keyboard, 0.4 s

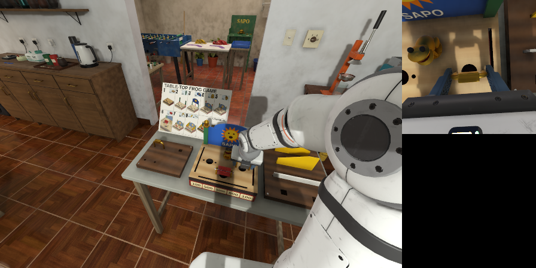R 182 532 443, 10 94 34, 96 -1 -27, 63. Base. Camera 603, 0 63 77, 100 0 0

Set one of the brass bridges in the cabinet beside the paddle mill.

> f8 x10
